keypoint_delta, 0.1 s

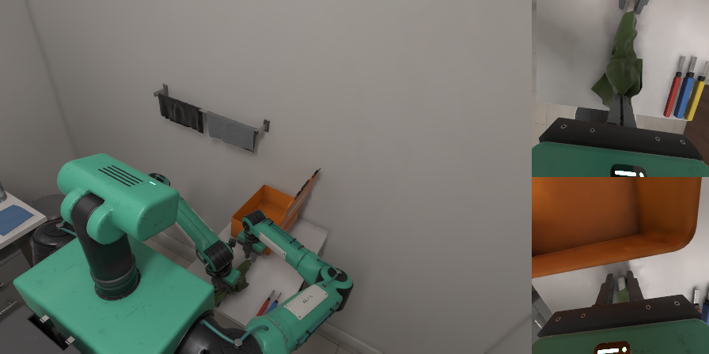R 45 1035 801, 0 100 1, 85 0 -52, 24. L -38 986 636, 12 98 16, 87 -3 -49, 2. Base. Camera 1063, 6 61 79, 99 -10 0

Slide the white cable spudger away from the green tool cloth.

R501500501503500497495500502 L500500500504500498496500502 B500500500
